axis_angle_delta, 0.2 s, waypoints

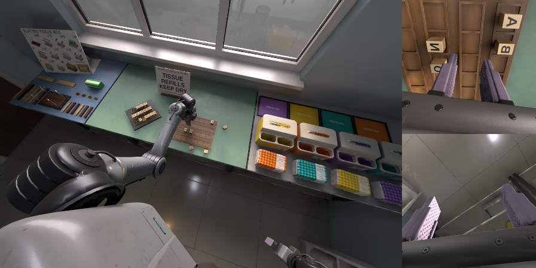R 280 -370 887, 0 0 -100, 0 100 0, 94. L 465 408 865, 0 1 -100, 94 35 0, 36. Base. Head 45 66. Camera 202 42 1653, 29 29 -91, 71 -71 0

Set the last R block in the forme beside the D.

right position: 0.0 0.0 0.0
left position: 4.1 -4.7 0.0; rotation: -0.04 -0.04 -1.00 9.5
base: 0.0 0.0 0.0
head: -0.1 0.0
